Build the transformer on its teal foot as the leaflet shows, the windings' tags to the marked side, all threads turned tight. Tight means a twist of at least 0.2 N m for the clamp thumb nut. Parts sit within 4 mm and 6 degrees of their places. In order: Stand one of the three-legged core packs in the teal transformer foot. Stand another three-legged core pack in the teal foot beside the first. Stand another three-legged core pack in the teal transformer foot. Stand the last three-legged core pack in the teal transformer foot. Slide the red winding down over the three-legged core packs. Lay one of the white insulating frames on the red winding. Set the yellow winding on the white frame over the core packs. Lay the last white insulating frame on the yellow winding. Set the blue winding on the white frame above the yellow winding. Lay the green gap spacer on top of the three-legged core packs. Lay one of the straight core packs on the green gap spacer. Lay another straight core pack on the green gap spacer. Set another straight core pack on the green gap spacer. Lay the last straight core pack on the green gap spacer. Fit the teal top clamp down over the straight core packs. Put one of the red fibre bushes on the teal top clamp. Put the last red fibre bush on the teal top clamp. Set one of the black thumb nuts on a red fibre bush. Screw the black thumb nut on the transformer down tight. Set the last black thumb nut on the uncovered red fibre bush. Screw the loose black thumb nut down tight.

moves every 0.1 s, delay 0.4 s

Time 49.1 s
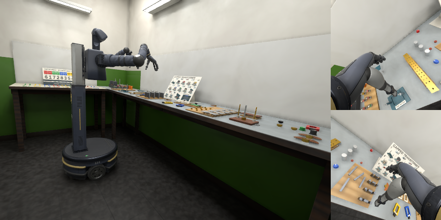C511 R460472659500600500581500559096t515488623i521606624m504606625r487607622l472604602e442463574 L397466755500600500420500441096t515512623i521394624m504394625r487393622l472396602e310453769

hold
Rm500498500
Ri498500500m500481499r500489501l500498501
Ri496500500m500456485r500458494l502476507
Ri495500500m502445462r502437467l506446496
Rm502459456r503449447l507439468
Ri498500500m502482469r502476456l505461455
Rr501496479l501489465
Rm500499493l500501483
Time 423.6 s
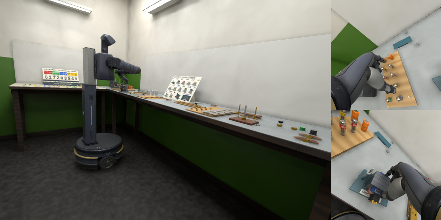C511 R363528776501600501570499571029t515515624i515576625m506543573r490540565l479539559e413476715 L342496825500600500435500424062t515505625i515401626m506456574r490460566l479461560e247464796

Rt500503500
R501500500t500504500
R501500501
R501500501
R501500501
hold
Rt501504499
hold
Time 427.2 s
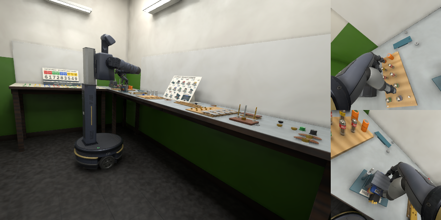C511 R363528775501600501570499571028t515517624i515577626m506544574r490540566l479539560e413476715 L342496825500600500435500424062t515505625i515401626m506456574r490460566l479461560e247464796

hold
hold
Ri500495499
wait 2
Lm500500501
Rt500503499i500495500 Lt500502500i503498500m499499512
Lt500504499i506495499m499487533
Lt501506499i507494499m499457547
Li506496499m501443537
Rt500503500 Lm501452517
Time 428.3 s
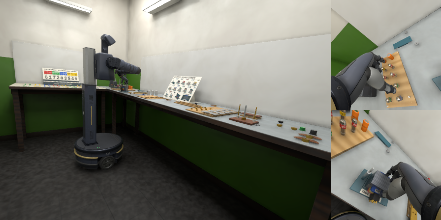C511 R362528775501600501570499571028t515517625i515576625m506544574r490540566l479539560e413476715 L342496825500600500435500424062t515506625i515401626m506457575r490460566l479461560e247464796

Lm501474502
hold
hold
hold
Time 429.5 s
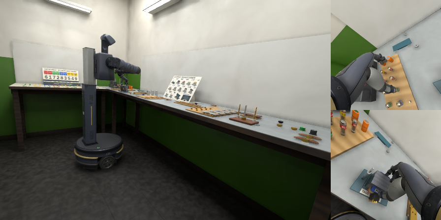C511 R362524775501600501570499571036t515511624i516581625m506544574r490540566l479539560e413474715 L354496830500600499432500427081t515502624i524405626m506406625r490460566l479461560e260470804

R529456483500502501500e522436474 L563502525501506499500t500504499i500499500m501500500r500500501l500500501
R538471477e530461467 L562508523501506499500t500502500i500501500
R537484478499502501500e529483470 L556521521502506499500m500499500
R530494483 L545537518502505499500t500501500
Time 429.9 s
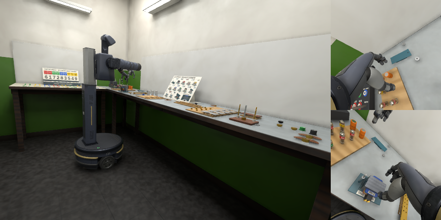C511 R366505774501600501571498570038t515511624i515583625m506544574r490540566l479539560e416454713 L381496841500600499425500434075t515497625i524406626m506407625r490460565l479461559e288476812

R522499488 L526553512
R519500489500501499500 L509563507
R526500483500502499500 L501563503
R537500475500502500500 L500555500
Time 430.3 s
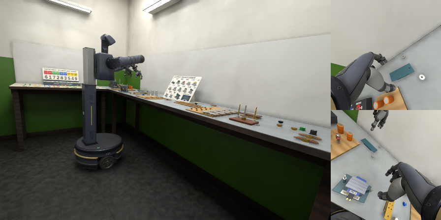C511 R379496765500600501573500569038t515511624i515583625m506544574r490540566l479539560e428443700 L403503848500600500420500440077t515499625i524407626m507407625r490460566l479461560e311478811

R547500467500502500500 L500539499
R551500462500503500500e531502445 L500524499
R551499460499503500500e527502440 L500510500
R549499459499503500500e523506436 L499503500500500500500
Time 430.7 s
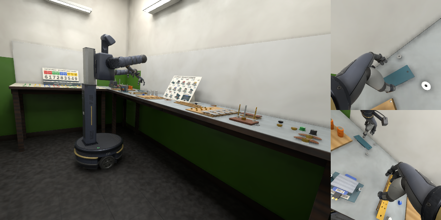C511 R392496757501600501574499567038t515511624i515583625m506544574r490540566l479539560e437444689 L407531851501600500419501441077t515499625i524407626m506407625r490460566l479461560e312489808

R549500458e518509431
R549500456500503500500e512515431
R547500455500503500500
R546500454499503500500
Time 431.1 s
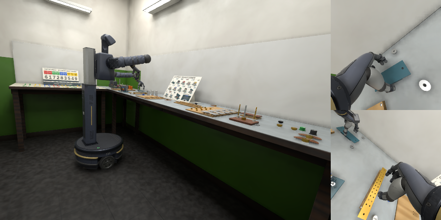C511 R413496740500600501577499564038t515511624i515583625m506544574r490540566l479539560e449446664 L407537850501600500419501441077t515499625i524407626m506407625r490460566l479461560e312492807

R545500453499503500500
R544500452500503500500
R543500452500503500500
R543499451500503500500
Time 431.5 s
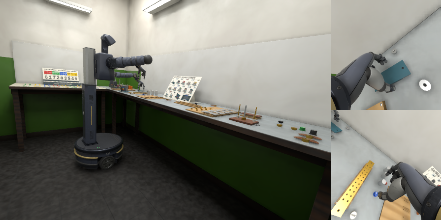C511 R431496723500600501579500562038t515511624i515583625m506544574r490540566l479539560e451453633 L408537850501600500419501441077t515499625i524407626m506407625r490460566l479461560e312492807

R542500450500503499500
R540500450499503499500
R535500455499502500500
R530500461500502500500
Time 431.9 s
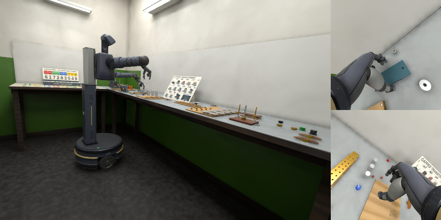C511 R450496703500600501581500558038t515511624i515583625m506544574r490540566l479539560e443459605 L407537850501600500419501441077t515499625i524407626m506407625r490460566l479461560e312492807

R522500472
R513499483
R506499493
hold
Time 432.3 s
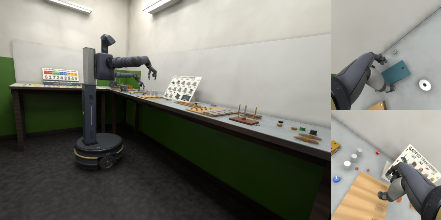C511 R466496682500600500583500555038t515511624i515583625m506544574r490540566l479539560e431463588 L407537850501600500419501441077t515499625i524407626m506407625r490460566l479461560e312492807

hold
hold
hold
hold
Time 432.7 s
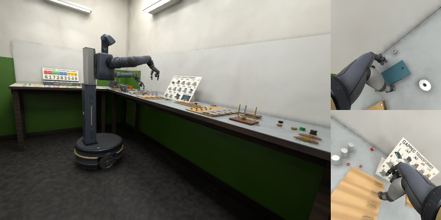C511 R471496676500600500584500554038t515511624i515583625m506544574r490540566l479539560e428464586 L407537850501600500419501441077t515499625i524407626m506407625r490460566l479461560e312492807

hold
R499500500
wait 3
L498503502500501500500
L496507505
L495512507500502501500
L495515507
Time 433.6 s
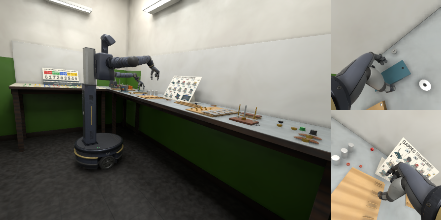C511 R471496676500600500584500555038t515511624i515583625m506544574r490540566l479539560e428464586 L407537850501600501419501441077t515499625i524407626m506407625r490460566l479461560e312492807

L497514504500501500500
L499511501
L500506499
hold
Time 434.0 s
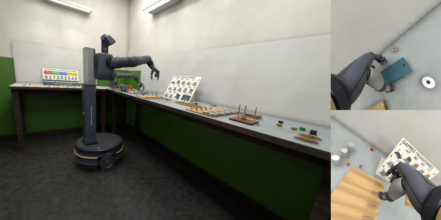C511 R471496676500600500584500554038t515511624i515583625m506544574r490540566l479539560e428464586 L406542853501600500418501443077t515499625i524407626m506407625r490460566l479461560e312493806

L500500500
Lt500497500i500503500m500504500
Lt500496500m500505500
Li500503500m500505500
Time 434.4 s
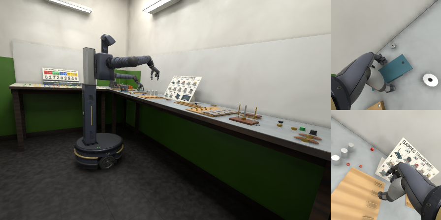C511 R471496676500600500584500554038t515511624i515583625m506544574r490540566l479539560e428464586 L405545853501600501418501443077t515499625i524407626m506407625r490460566l479461560e312495806

Lt500496500i500504500m500505500
Lt500496500m500505500
Lt500496500i500503500m500505500
Lt500496500i500504500m500505500
Lt500496500m500505500
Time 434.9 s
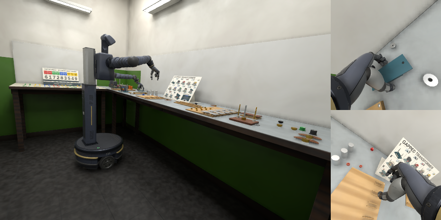C511 R471496676500600500584500554038t515511624i515583625m506544574r490540566l479539560e428464586 L405545853501600501418501443069t515496625i524411626m506413625r490460566l479461560e312494806

Lt500496500i500504500m500505500
Lt500496500i500504500m501500500
Lt500496500i500504500m500499500
Lt500496500i500504500
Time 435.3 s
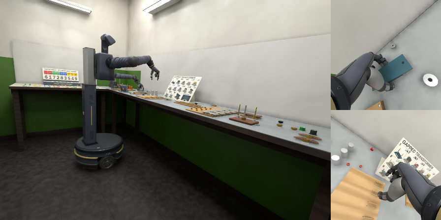C511 R471496676500600500584500554038t515511624i515583625m506544574r490540566l479539560e428464586 L405544853501600500418501443060t515492625i524416626m506418625r490460566l479461560e312494806

Lt500501500i500505500
Lt500497500i500501500m500502500
Lt501492499i500503499m500505499r500500498l500500498
Lt501488499i500503499m500506499r500500497l501500497
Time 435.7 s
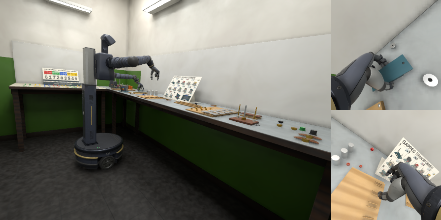C511 R471496676500600500584500554038t515511624i515583625m506544574r490540566l479539560e428464586 L405544853501600500418501443056t515490624i524420626m506418625r490460566l479461560e312494806

Lt501489499i500504499m500504499
Lt501489499i499506499m500506499r500500497l501499497
Li499506500r500500497
Ll500500498
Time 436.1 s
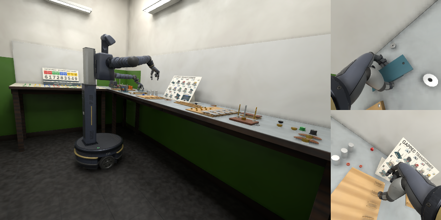C511 R471496676500600500584500554038t515511624i515583625m506544574r490540566l479539560e428464586 L405545853501600500418501443054t515489624i524420625m506420625r490460564l479461558e312494806

Lt500489499m500505499r500500497l500500498
hold
Rt500498501i500503501 Lr500499497l500499498
Rt500491501i500511501
Rt500483500i500518499
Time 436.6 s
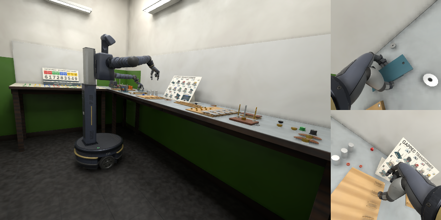C511 R471496676500600500584500554038t515511624i515583625m506544574r490540566l479539560e428464586 L405545853501600500418501443053t515489624i523421626m506421625r490460559l479460554e312494806

Rt501481498i501518497 Lr500499499l500499498
Rt501486498
hold
Lr499499499
hold
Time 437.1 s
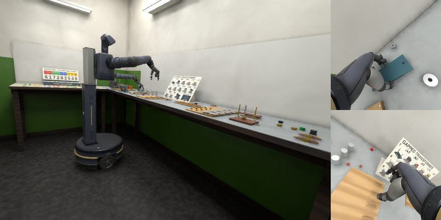C511 R471496676500600500584500554062t515495625i515600625m506544574r490540566l479539560e428464586 L405545853501600500418501443053t515489624i523421626m506421625r490459557l478459552e312494806

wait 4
R501500504500497500500t499508501i499493502 L500499500e499496502
R501500508500493500500t499515501i499483498 L500497500
R503500515500485500500t500515499i500482496 L500494500
R504499520500478500500t500512494i500486490 L500491500
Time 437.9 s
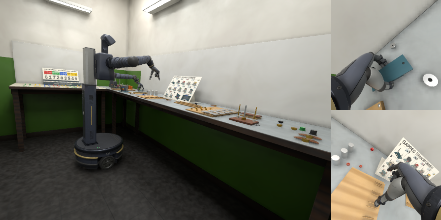C511 R471496676500600500584500554072t516488623i515605623m506544574r490540566l479539560e428464586 L405545853501600500418501443053t515489624i523421626m506421625r490458556l478458551e312494806

R505500526500472500500t500511487i501488485 L500486500
R506500530500468500500t500511484i501489488e517494521 L500481500
R507500532500466500500t501511488i502490493e519492526 L500470500
R507499532500466500500t501511494i500496499e520494529 L500459500
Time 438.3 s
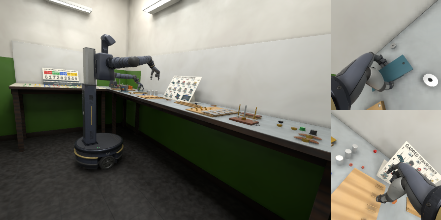C511 R472496682500600500571500571045t515505622i515585619m506544574r490540566l479539560e431464589 L405543853501600501418501443053t515489624i523421626m506421625r490458556l478458551e312493807

R507500532500466499500t500504498i500499499m500500499l500500499e521496534 L500448500
R507500532501466499500t500502499i500497500m499500500l501500500e521496539 L499439500
R507506531501466500500t501502500m500500501l501500500 L494436497
R506513530500467500500m500500501 L487441493500499500500
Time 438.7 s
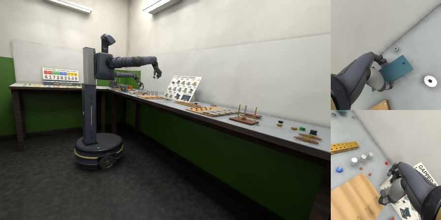C511 R475496693499600499535501594026t516517607i517573608m506544574r490540566l479539560e440461600 L405534853501600501418501443053t515489624i523421626m506421625r490458556l478458551e311488808

R504528524500473499500t501503500i500499500 L473452487500497500500
R503543517501481499500t500501499i500498499m500500499 L458466481499495501500
R501556508501490500500t500504498i501495498m500500497r500500498l500500498 L446480476499493501500e447494502
R500563502t499500500i500499500m500500499r499500500l499500500 L442491473499493500500e441495498
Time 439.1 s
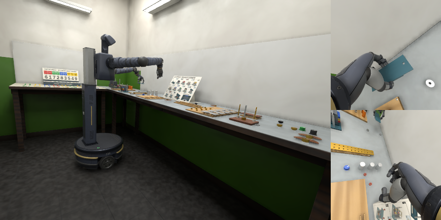C511 R478498707499600500486500599020t517522606i517570608m506544575r490540566l479539559e448461618 L404509853501600501418501443053t515489624i523421626m506421625r490458556l478458551e310479811

R500562499t500500501i500502501m500500501r500500501l500500501 L440498472499493500500e438494493
R500554499500500499500 L440500472499493500500
R500539500 L441500473499493501500
R500524500 L442500473499494501500
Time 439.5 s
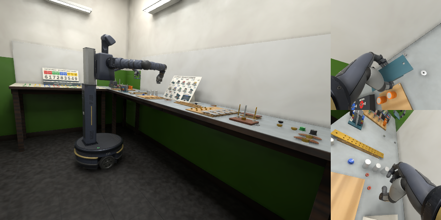C511 R479518714499600500463500593015t517525605i517567606m506544573r490540565l479539558e451469626 L385496845501600501423501437053t515489624i523421626m506421625r490458556l478458551e289476812

R500510499 L447500476499494500500
L455500479499495500500
L468500485499496501500
R500500500 L481500491
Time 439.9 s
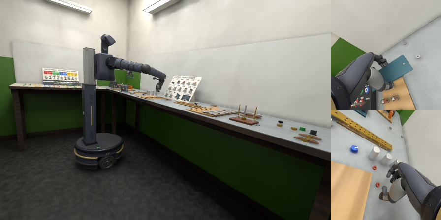C511 R479539714500600500463500593017t517524607i517570608m506544574r490540566l479539560e450476627 L357496832501600501430501428053t515489624i523421626m506421625r490458556l478458551e262471805

L492500496
L498500499499500500500
hold
hold
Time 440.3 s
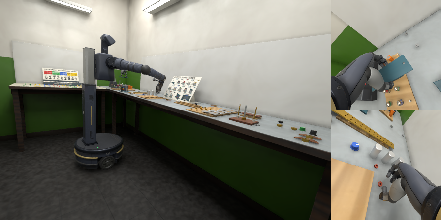C511 R479540714500600500463500593017t517524607i517570608m506544574r490540566l479539560e450477627 L342496825500600501435501424053t515489624i523421626m506421625r490458556l478458551e248465796

hold
R500504500
R500509500e500501502
R500515499e501502504
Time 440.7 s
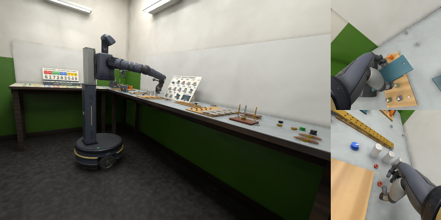C511 R479540714500600500463500593017t517524607i517570608m506544574r490540566l479539560e450477627 L342496825500600500435500424053t515489624i523421626m506421625r490458556l478458551e247464796

R500518499
R500516499
R500512499
R500506499
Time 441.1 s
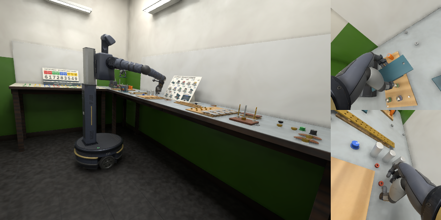C511 R479544714500600500463500593017t517524607i517570608m506544574r490540566l479539560e450477628 L342497825500600500435500424053t515489624i523421626m506421625r490458556l478458551e247464796

R500502500
hold
Rt500504500i500496500
Rt500505500i500495500
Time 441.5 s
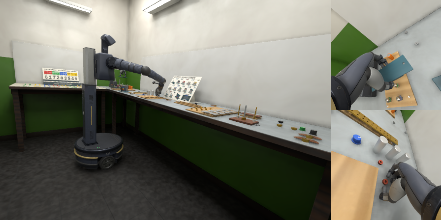C511 R479549713500600500463500593017t517524607i517570608m506544574r490540566l479539560e450480629 L342496825500600500435500424053t515489624i523421626m506421625r490458556l478458551e247464796

Ri500495500
Rt501503500i501495500
Ri501495500
Ri501495500
R500500499t500502500i500495500
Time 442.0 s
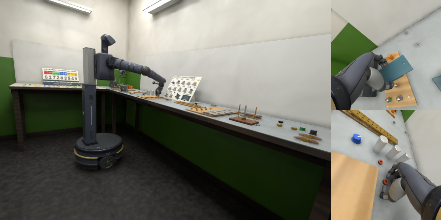C511 R479549714500600500463500593011t517528607i517566608m506544574r490540566l479539560e450480629 L342497825500600500435500424053t515489624i523421626m506421625r490458556l478458551e247464796

Rt500501500i500499500
Rt500501499i500498499m500500499r500500499l500500499
Rt500503498i500497498m500500497r500500497l500500497
hold
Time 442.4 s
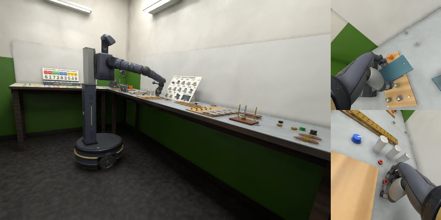C511 R479549713500600500463500593007t518530607i518560608m506544574r490540566l479539560e450480629 L342497825500600500435500424053t515489624i523421626m506421625r490458556l478458551e247464796

Rt500504498i501495498m500500497r500500497l501500497
Rt500503499m500500497r500500497l501501497
Rm500500497r500500497
Rm500500497r500500497l500500498
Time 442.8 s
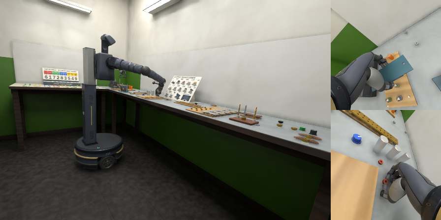C511 R479549713500600500463500593005t518532606i518560608m506544572r490540564l479539557e450480629 L342497825500600500435500424053t515489624i523421626m506421625r490458556l478458551e247464796

R500499500m500500497r500500497l500500498
R500496500
R500491500m500500497r500501498l500501499
R500480500
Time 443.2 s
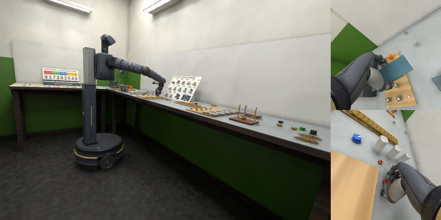C511 R479549713500600500463500593005t518532606i518560608m506544568r490540561l479540555e450480629 L342497825500600500435500424053t515489624i523421626m506421625r490458556l478458551e247464796

R500469500t500501499i500496499m500501499r499502500
R500455500i500497499m500500501
R500445499m500500502r500501501l500500501e501478494
R500439499i501496498m500500502r500500502e501474495
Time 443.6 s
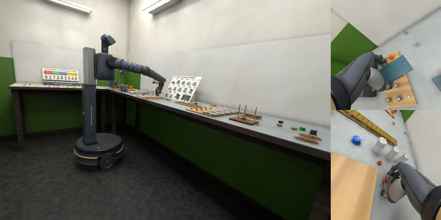C511 R479543714500600500463500593005t518532607i518560608m506544565r490541558l479540553e450478628 L342497825500600500435500424053t515489624i523421626m506421625r490458556l478458551e247464796

R499437499m500500502l500500501
R499439497500502501500
R499442494500506500500
R497453487500514500500
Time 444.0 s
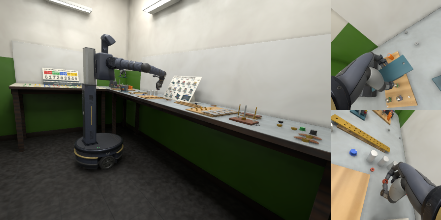C511 R479520713500600500463500593005t518532607i518560608m506544567r490542560l478541554e451469625 L342497825500600500435500424053t515489624i523421626m506421625r490458556l478458551e247464796

R495466479500521500500
R494481473500527501500e485490461
R494492471500530501500e482494459
R494498470500531500500e481502461
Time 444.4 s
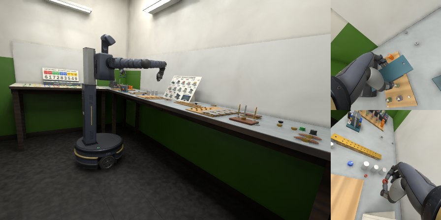C511 R478497710500600500477500597005t518532607i518560608m506544568r490542560l478541554e449462621 L342497825500600500435500424053t515489624i523421626m506421625r490458556l478458551e247464796

R493500470500532500500e480505464
R493500470500532501500t501502499i501495498m500500499r500500499
R493500470500532501500i501495497m500500498r500500498l501500499
R494500470500532500500r500501498
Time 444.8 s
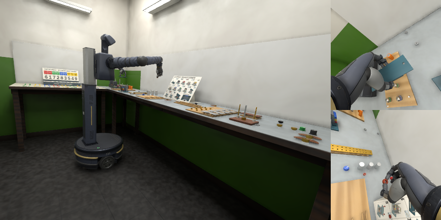C511 R476494699500600500515500599005t518532607i518560608m506544568r490542560l478541554e442460604 L342496825500600500435500424053t515489624i523421626m506421625r490458556l478458551e247464796

R494500471500531500500m500501498r500501498l500501499
R495500474500527501500t500503498l500501499
R496500479500522501500
R497500486499516500500
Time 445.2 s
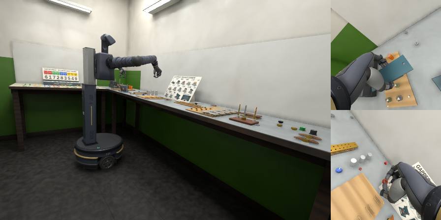C511 R473494686500600500558499581005t518532607i519560608m506544566r490542559l479541553e433462592 L342497825500600500435500424053t515489624i523421626m506421625r490458556l478458551e247464796

R498500492499510500500t500501499i500496498
R499500496m500499501r500499501l501499501
Rm500499502r500499502
Rl500499502
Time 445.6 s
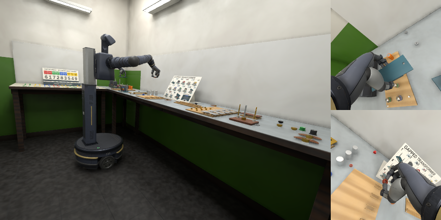C511 R471494677500600500582500557005t518532606i519560608m506545565r490542558l478542552e429463587 L342496825500600500435500424053t515489624i523421626m506421625r490458556l478458551e247464796

R500500500500500500500m500500502
hold
B499500501
B490500511
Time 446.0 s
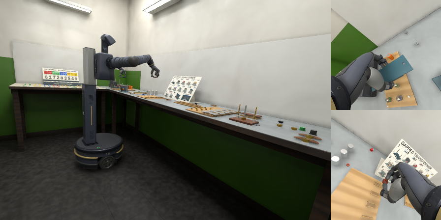C511 R471494676500600500584500554005t518532607i518560608m506544567r490541560l478540554e429463586 L342496825500600500435500424053t515489624i523421626m506421625r490458556l478458551e247464796

B475499528
R497498499 L496497498 B462498545
B457498551
B461498544
L501499499 B474499529
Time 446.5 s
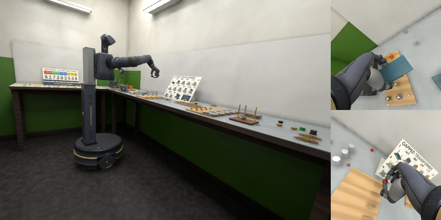C511 R469495678499600500582501557005t518532607i518560608m506544567r490541560l478540554e428463587 L335497823499600499437499422053t515488624i523421626m506421625r490458556l478458551e240464791

R505503501
R506504502 L507501503
hold
hold
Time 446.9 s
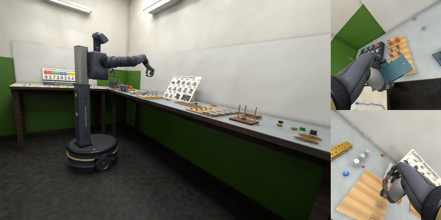C511 R453493685501600500574499567005t518532607i518560608m506544567r490541560l478540554e428463591 L301496811501600500448501415053t515489624i523421626m506421625r490458556l478458551e214464767

hold
hold
L501499500
hold
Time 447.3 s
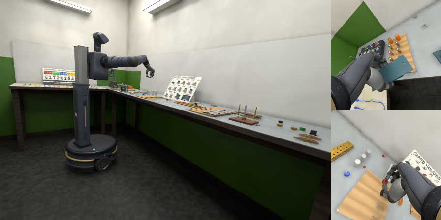C511 R455494686500600500574500567005t518532607i518560608m506544567r490541560l478540554e427463590 L304497813500600500447500415053t515489624i523421626m506421625r490458556l478458551e214464768

R500500500
hold
L502498498
L509499495500501500500
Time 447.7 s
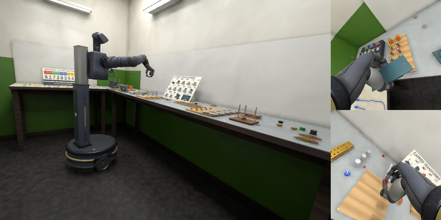C511 R455494686500600500574500567005t518532607i518560608m506544567r490541560l478540554e427463590 L304496812500600500447500415053t515489624i523421626m506421625r490458556l478458551e214464768

L519499489500502500500
L532499481500504500500
L545499474500506500500
L554499469500507500500
